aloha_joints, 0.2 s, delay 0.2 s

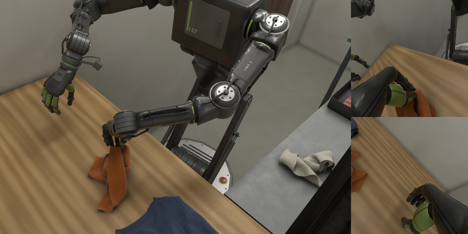R joints 55 52 -59 102 45 -69 46, 547 -257 138, -1 0 -100, 100 2 -1, 40, tips 15 19 124, 21 74 126, 4 75 125, -12 75 121, -28 77 109. L joints 69 4 -80 46 106 -78 -87, 501 -39 67, 1 1 -100, 54 84 1, 0, tips 15 -39 125, 22 -51 126, 6 -50 126, -13 -47 122, -28 -49 109. Torso joints 445. Base. Camera 1126 504 964, -65 -36 -67, -57 81 11
[1.207, 0.067, -1.393, 0.811, 1.843, -1.354, -1.525, 0.00, 0.015, -0.039, 0.125, 0.022, -0.051, 0.126, 0.006, -0.050, 0.126, -0.013, -0.047, 0.122, -0.028, -0.049, 0.109, 0.962, 0.911, -1.036, 1.788, 0.777, -1.210, 0.800, 0.42, 0.015, 0.019, 0.124, 0.021, 0.074, 0.126, 0.004, 0.075, 0.125, -0.012, 0.075, 0.121, -0.028, 0.077, 0.109, 0.445, 0.000, 0.000, 0.000]

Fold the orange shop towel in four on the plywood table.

[1.217, 0.102, -1.384, 0.873, 1.840, -1.343, -1.461, 0.00, 0.020, -0.076, 0.106, 0.019, -0.030, 0.116, 0.005, -0.039, 0.120, -0.013, -0.047, 0.122, -0.028, -0.049, 0.109, 0.962, 0.911, -1.036, 1.788, 0.777, -1.211, 0.801, 0.42, 0.015, 0.019, 0.124, 0.021, 0.074, 0.126, 0.004, 0.075, 0.125, -0.012, 0.075, 0.121, -0.028, 0.077, 0.109, 0.445, 0.000, 0.000, 0.000]
